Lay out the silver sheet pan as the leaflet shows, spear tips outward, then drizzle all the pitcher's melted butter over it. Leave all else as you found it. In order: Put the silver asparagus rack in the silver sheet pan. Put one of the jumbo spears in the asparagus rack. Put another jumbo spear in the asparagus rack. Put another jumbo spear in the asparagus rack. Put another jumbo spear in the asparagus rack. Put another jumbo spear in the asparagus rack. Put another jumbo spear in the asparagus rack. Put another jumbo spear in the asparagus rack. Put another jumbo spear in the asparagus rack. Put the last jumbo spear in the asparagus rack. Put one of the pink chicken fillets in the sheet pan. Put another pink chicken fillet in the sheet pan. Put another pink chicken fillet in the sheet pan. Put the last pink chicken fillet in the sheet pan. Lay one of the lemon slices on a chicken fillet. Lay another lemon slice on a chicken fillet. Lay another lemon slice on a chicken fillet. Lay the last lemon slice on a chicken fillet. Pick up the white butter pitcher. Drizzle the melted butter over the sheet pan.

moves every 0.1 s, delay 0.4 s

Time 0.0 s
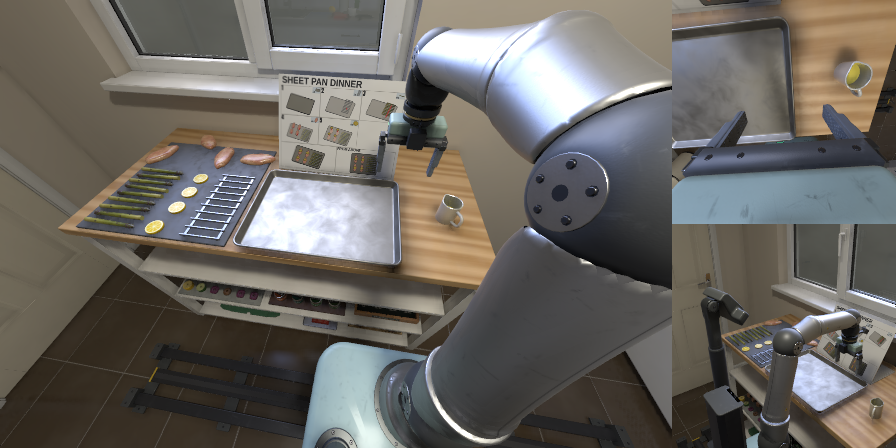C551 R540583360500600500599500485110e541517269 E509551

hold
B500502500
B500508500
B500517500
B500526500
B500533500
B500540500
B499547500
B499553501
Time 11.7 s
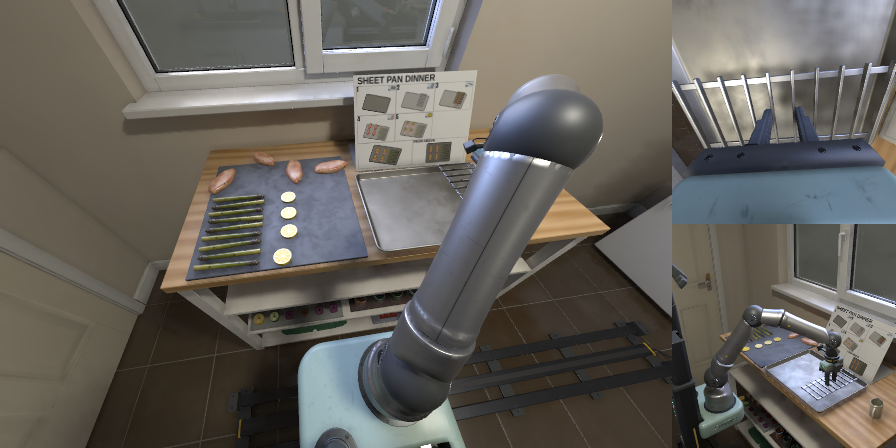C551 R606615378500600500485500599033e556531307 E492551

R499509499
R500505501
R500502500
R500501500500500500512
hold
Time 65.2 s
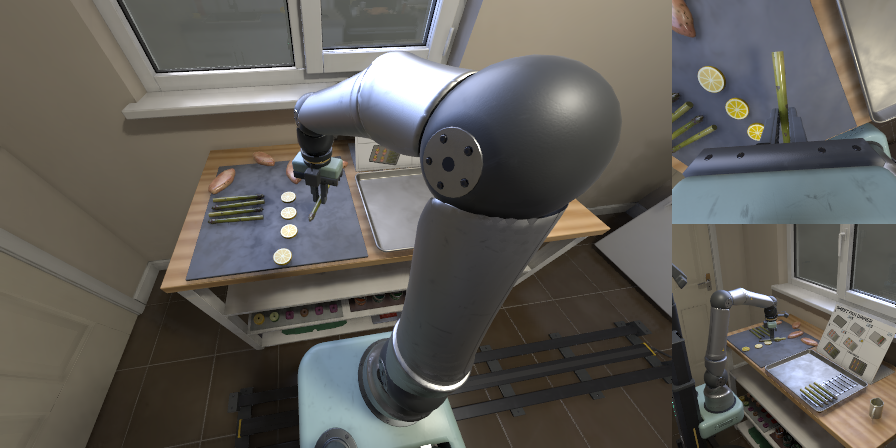C551 R490606357499600500596501474012e527517280 E492551

R538500506500482499500
R539500507500482499500
R538500507500481500500
R538500506500481500500
R538500506500482499500
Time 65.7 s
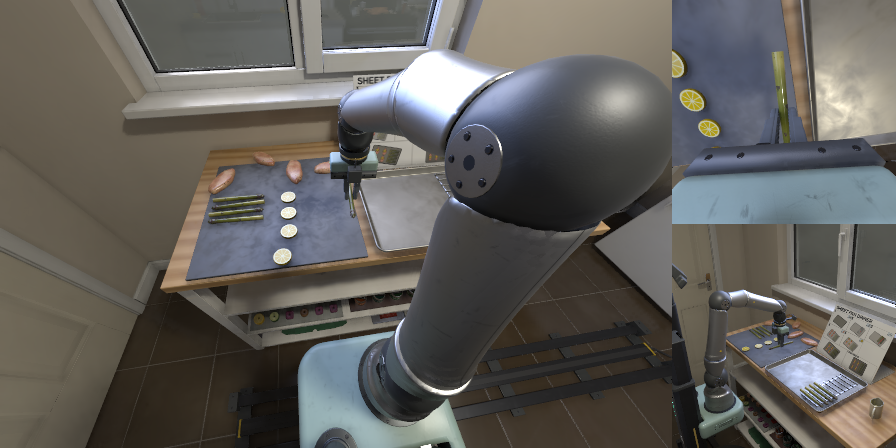C551 R511606361499600500600501509012e530517277 E492551

R538500507500482499500
R538500507500481500500
R538500507500481500500
R539500506500482500500
R538500506500482500500
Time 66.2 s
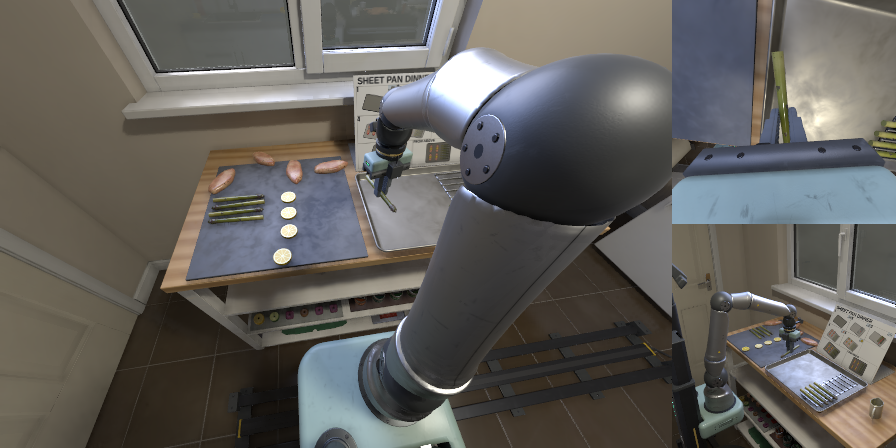C551 R532606364500600500590500543012e534517279 E492551

R538500507500482499500
R538500507501481499500e515504510
R538500506500481500500
R539500506500482500500
R537501507500482500500
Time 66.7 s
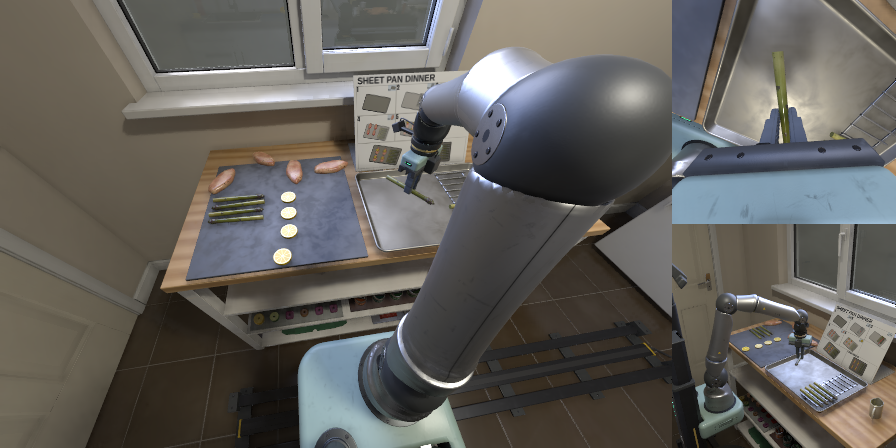C551 R553606368499600500570501572012e538518284 E492551

R538501507501482500500
R538502507501481500500
R538505506500481499500
R538508506500482499500
R537510506500482500500
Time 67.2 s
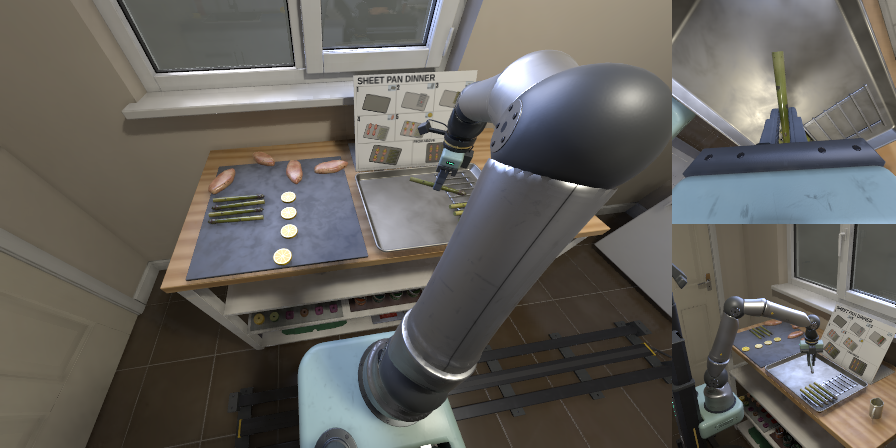C551 R575606372500600500540501591012e547521290 E492551

R535513506500482500500
R531515506501483500500
R526515505501485500500
R515510502500491499500
hold
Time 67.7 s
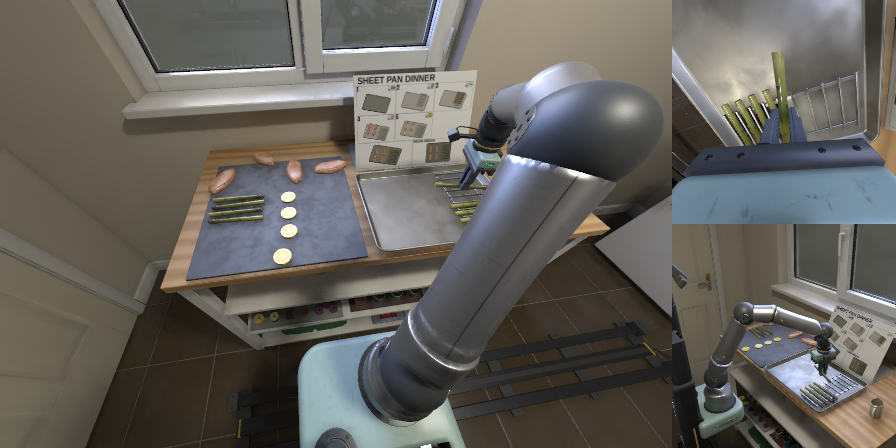C551 R596609375500600500506500600012e557526297 E492551

hold
R500500500
R500502501
R499509501
R499516501
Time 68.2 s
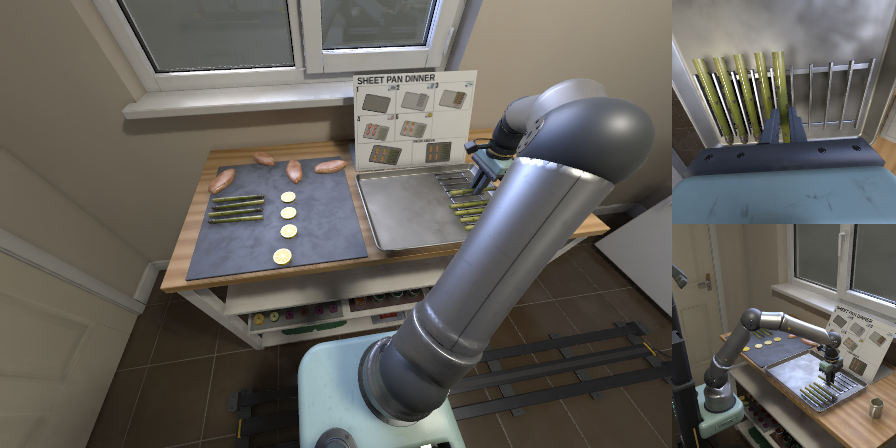C551 R606615377500600500484500599012e564531301 E492551

R500515501
R500510501
R500505500
R500502499500500500510
R500500500500500500507
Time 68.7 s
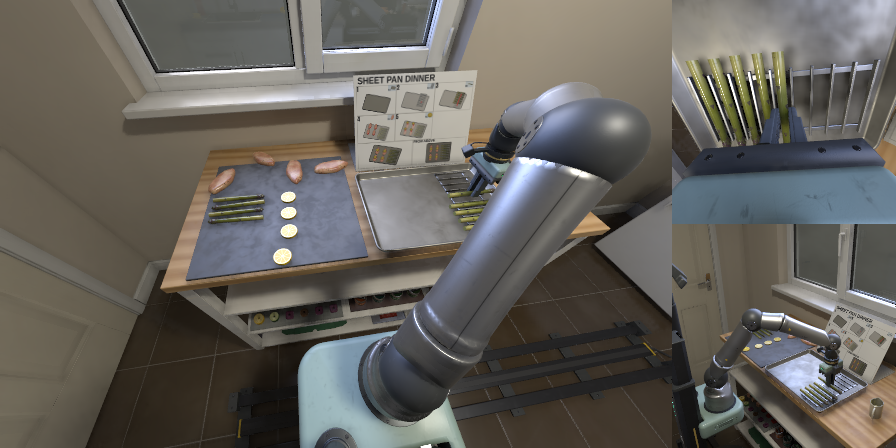C551 R606619378500600500485500599012e565532302 E492551

hold
hold
hold
hold
hold
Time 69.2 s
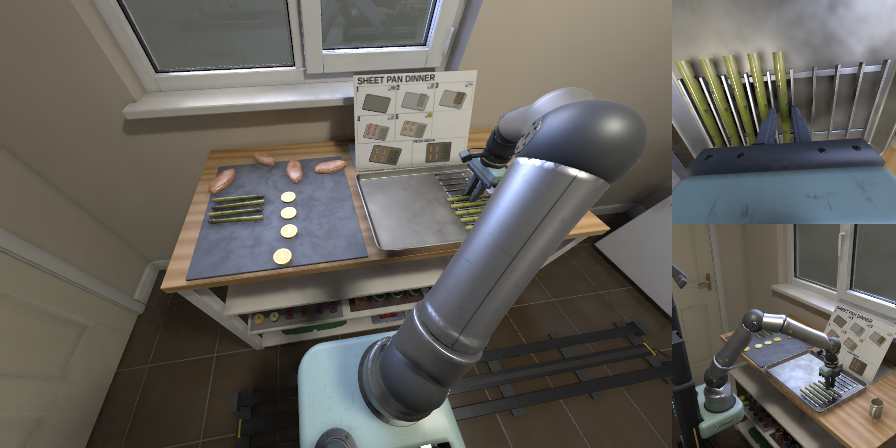C551 R606622378500600500485500599019e565532303 E492551

R499482499
R495465499
R480462497
R465470496500501500503
R455479494
R450489493
R448496493
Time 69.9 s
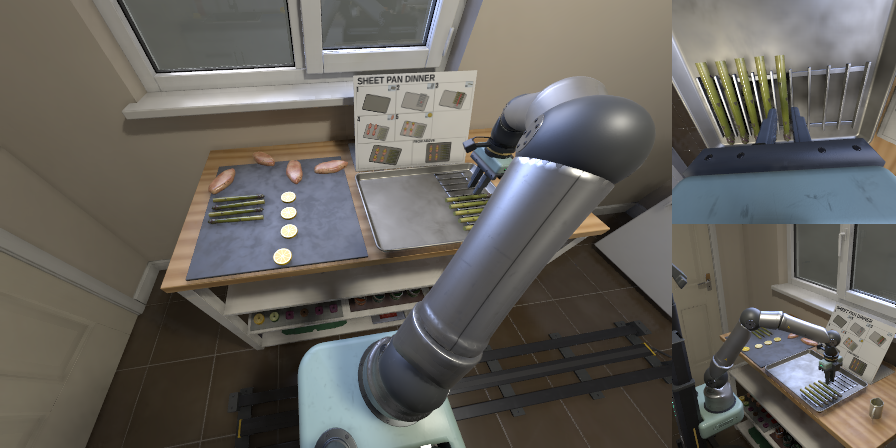C551 R604612377500600500485500599019e563530301 E492551

R447499493
R447500493
R447500493
R448500493
R448500494
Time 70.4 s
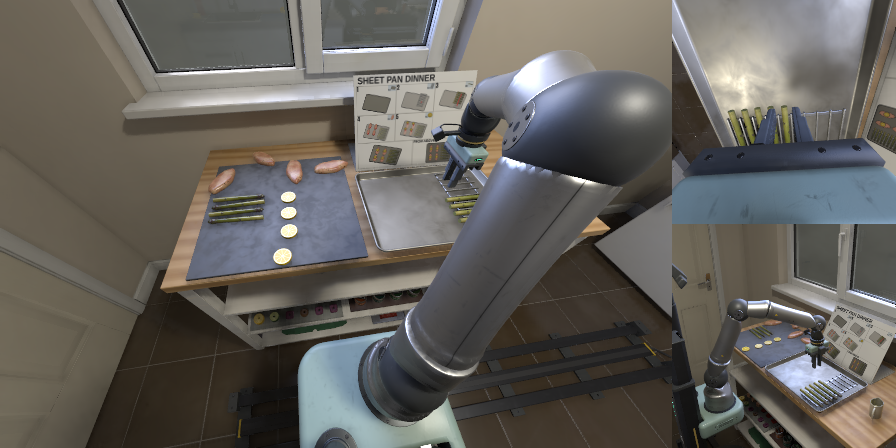C551 R578604374501600500486500599022e551523292 E492551

R447500493
R447500493500501501500
R447500493
R448500493
R447500493
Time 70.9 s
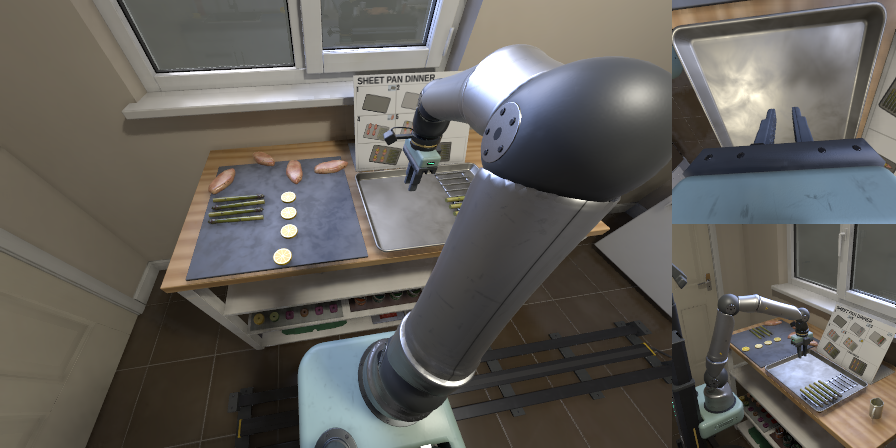C551 R549605370501600500486500599022e540519284 E492551

R447500493
R448500493
R448500493
R447500494
R447500493
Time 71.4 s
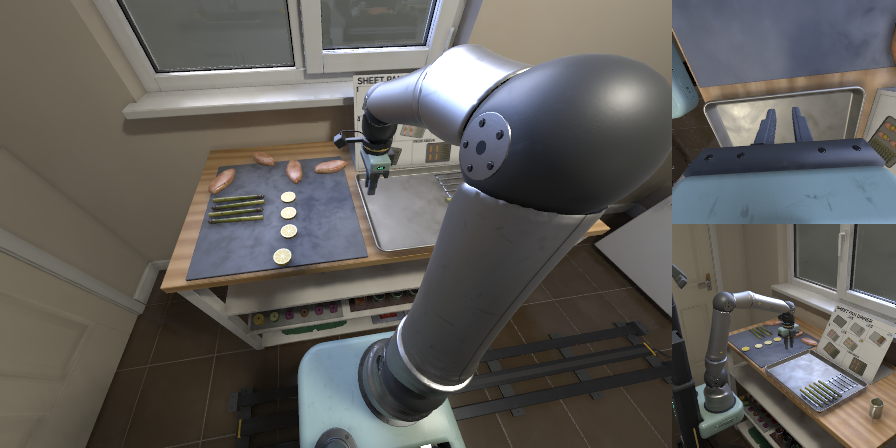C551 R520605366500600500487500599022e534517281 E492551

R447500493500501500500
R447500493
R447501493
R448500493
R447500494
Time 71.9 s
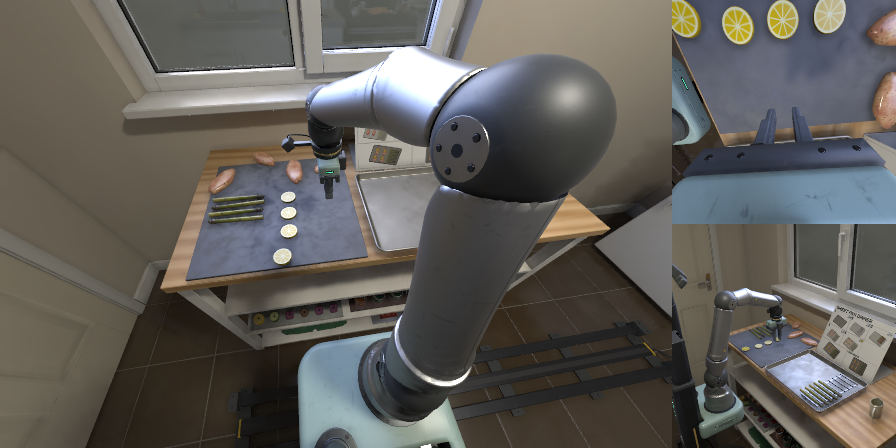C551 R490604362500600500487500599022e529518284 E492551

R447500494
R447501493
R448501493
R448503493
R449506493
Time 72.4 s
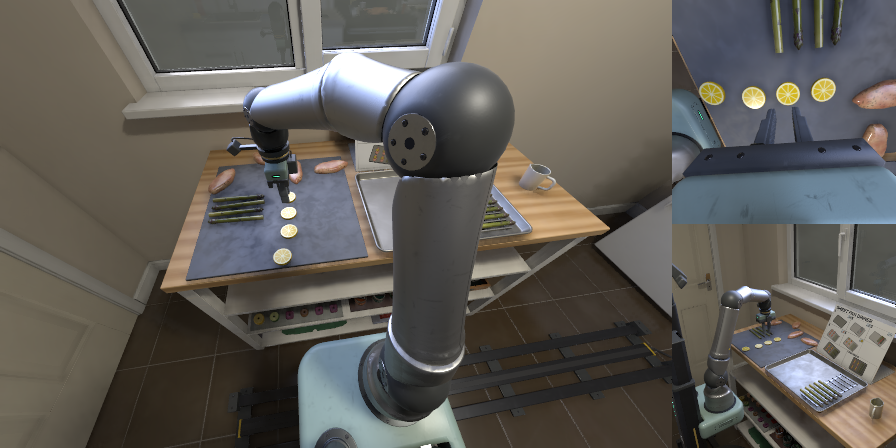C551 R461605358500600500488500599022e522522293 E492551

R457510494
R467511496500501501500
R483507498
R495503499500500500500
hold
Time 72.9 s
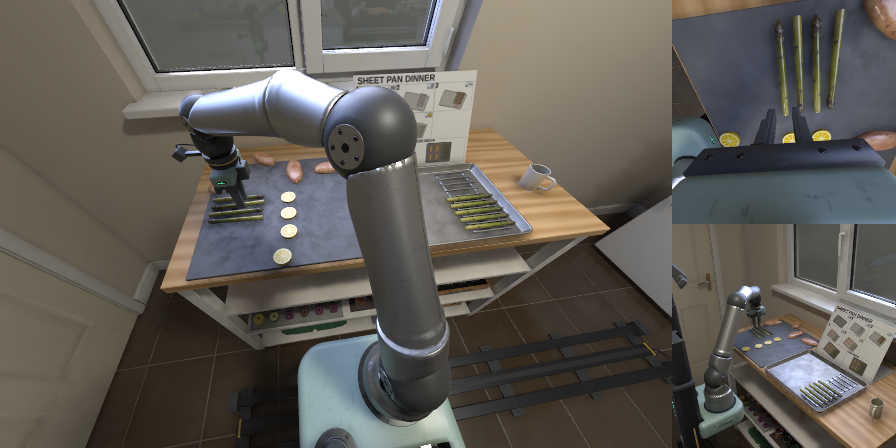C551 R433606354500600500487500599022e508529304 E492551

hold
R497513501e499505507
R494526501
R496529501
R499523499
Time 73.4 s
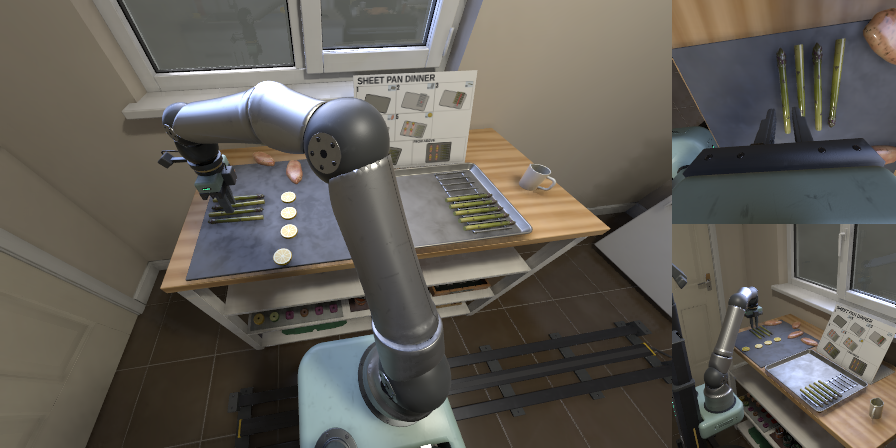C551 R426609353500600500488500599022e502533307 E492551

R500517500
R500511500
R500505500
hold
hold
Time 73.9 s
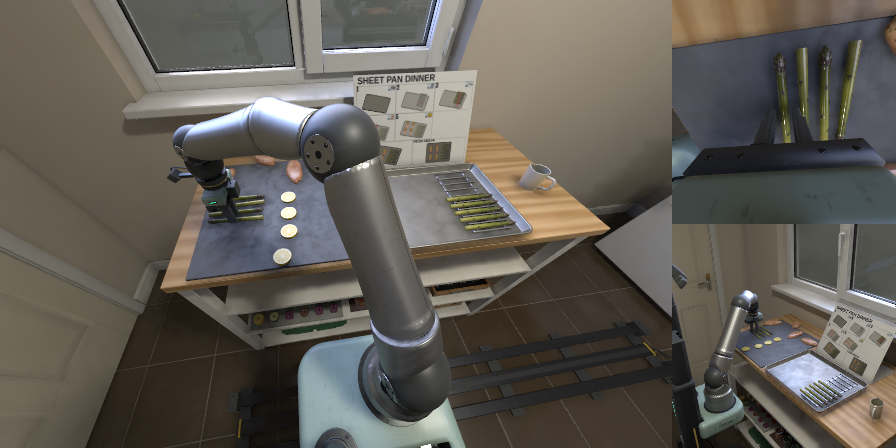C551 R425621354500600500488500599022e500536311 E492551

R500499500500501500495
hold
R500500500
hold
hold
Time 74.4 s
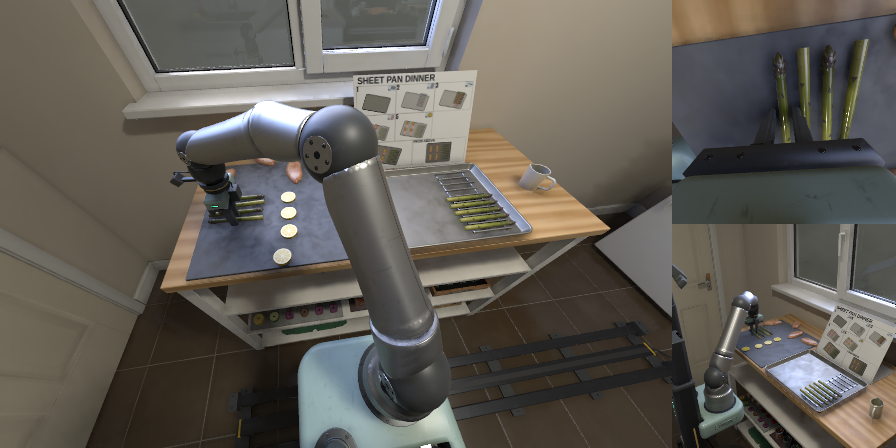C551 R425623354500600500488500599022e500537311 E492551

hold
R500500500500500500495
hold
R500500500500500500496
hold
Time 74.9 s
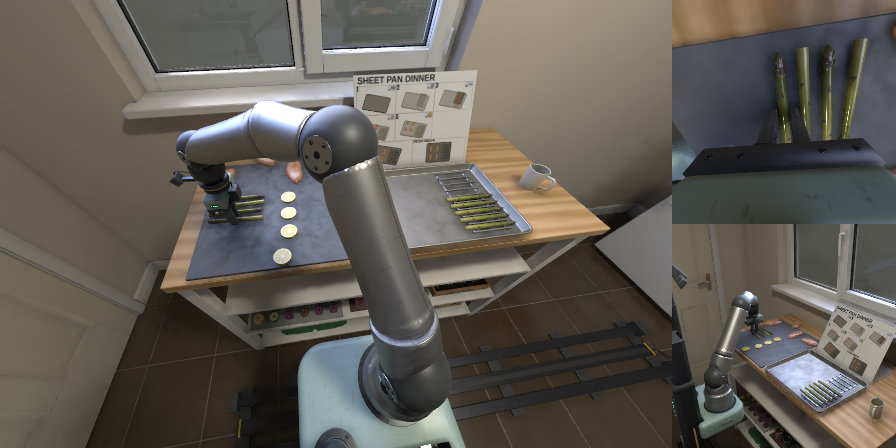C551 R425623354500600500489500599017e500537311 E492551

R500500500500500500496
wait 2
R501483500500501500500
R504467501500503500500
R513465502500509500500
R523473504500515500500
R531480505500518500500
R535488505500519500500
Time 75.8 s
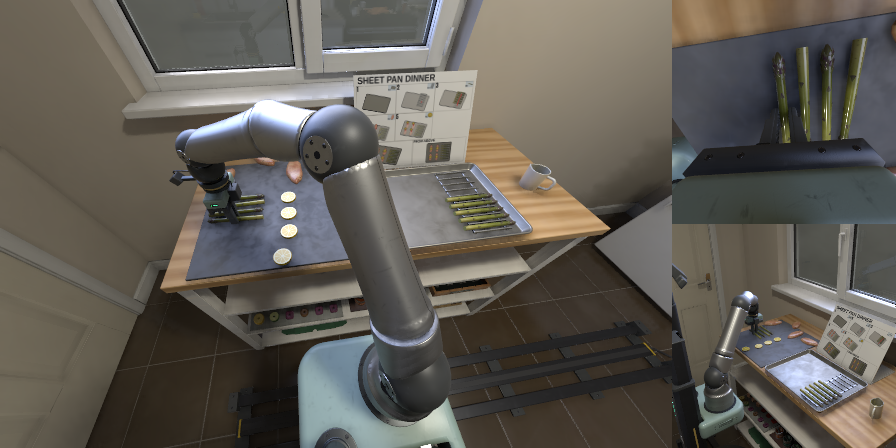C551 R425620354500600500490500599012e500536310 E492551

R537494506499518500500
R539497507499518500500
R538499507500518500500
R538499506500518499500
R538499506500519499500
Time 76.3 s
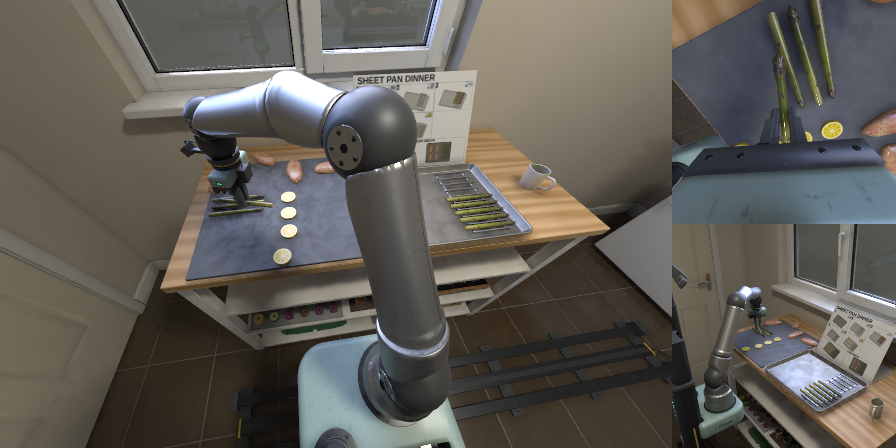C551 R438607356500600501517499599012e509528303 E492551

R538500507500519500500
R538500507500518500500
R539500506500518500500
R539500506500518500500
R538500506500518500500
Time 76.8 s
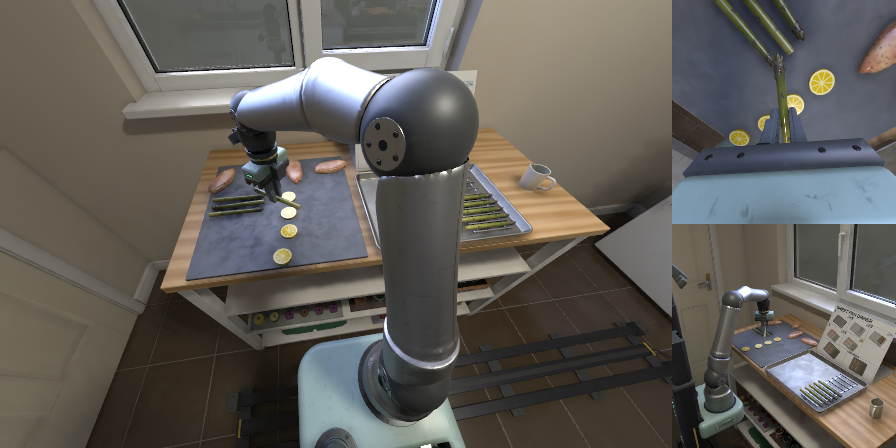C551 R459606359500600500550500587012e518523295 E492551

R538500507500518499500
R538500507500518499500
R538500507500519500500
R538500506500519500500
R538499506500518500500
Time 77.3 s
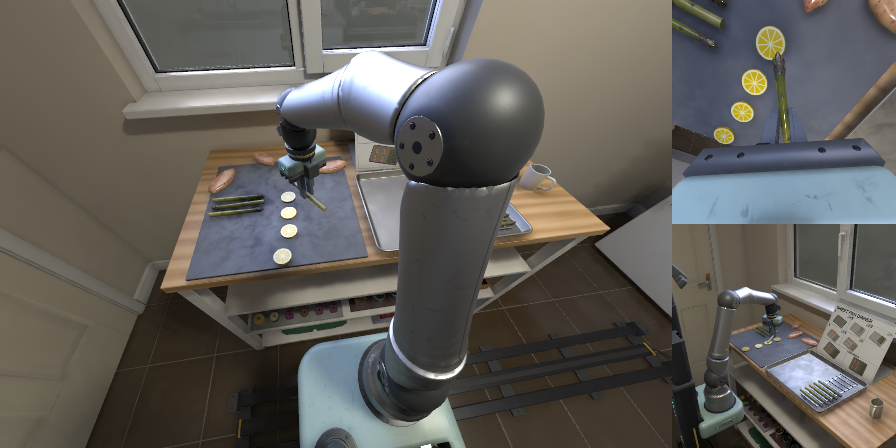C551 R480606363499600500577500564012e524520288 E492551

R538500506500518500500
R538500507500518500500
R538500507500518499500
R538500506500518499500
R538500506500518500500
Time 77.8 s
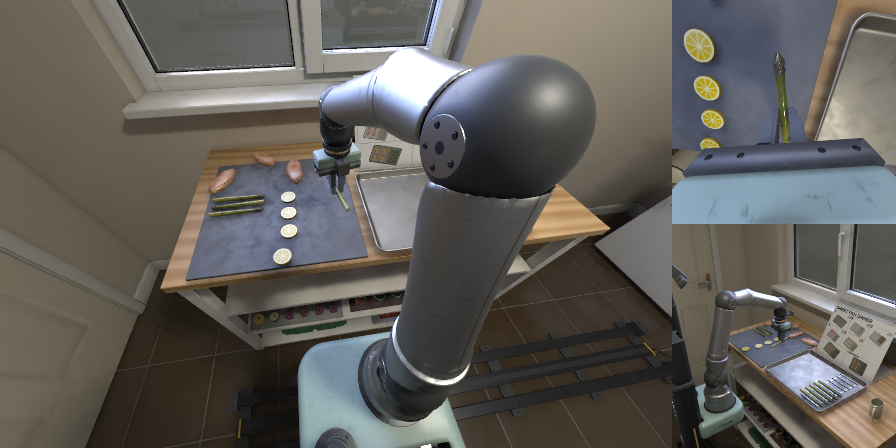C551 R501606367500600500594500533012e528518285 E492551

R539500507500518500500
R538500507500518500500
R538500506500518500500
R538500506500518500500
R538500507500519500500
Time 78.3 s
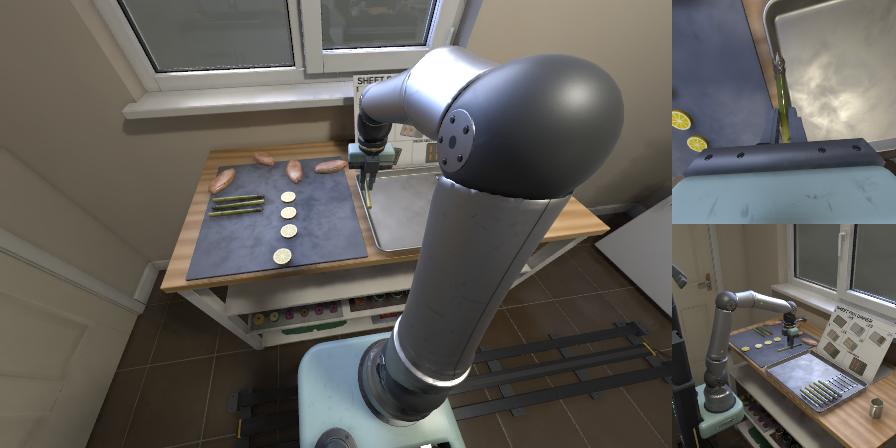C551 R523606370500600500600500499012e532518285 E492551

R538500506500519500500
R538500506500518499500
R539500506500518499500
R538500507500518500500
R538500507500518500500
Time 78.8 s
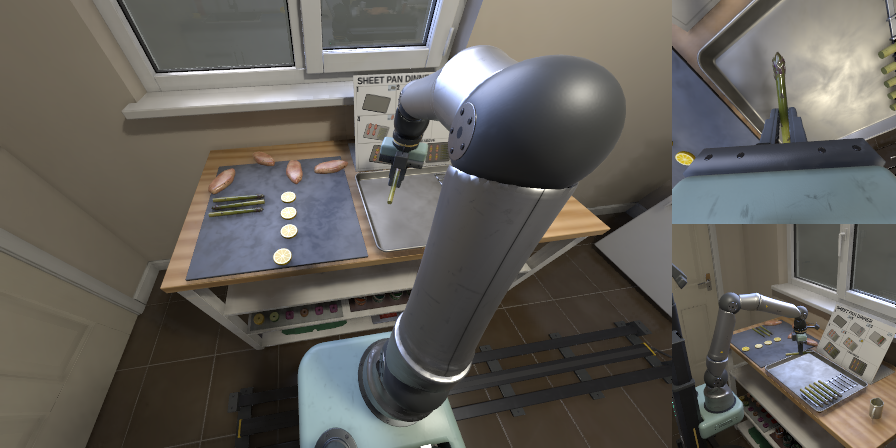C551 R544606374500600500593500464012e535519288 E492551

R538500507500518500500
R538500506501518500500
R539502506501518500500
R538503506500518499500
R538505507500518499500
